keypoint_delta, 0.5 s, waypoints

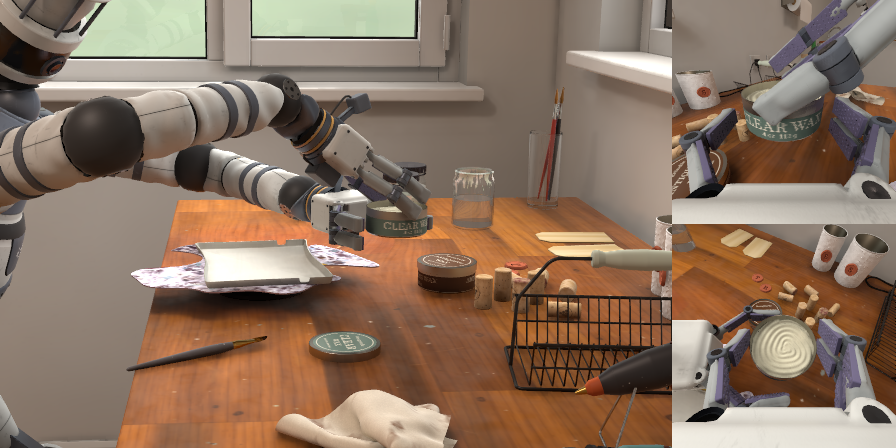R 86 304 1510, 70 62 34, 51 -11 -85, 83. L 85 345 1511, 59 2 -81, -81 0 -59, 112. Camera 452, 0 22 98, 100 -1 0

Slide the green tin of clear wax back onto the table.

R525558460555500433479502430 L431479595523514505508521523
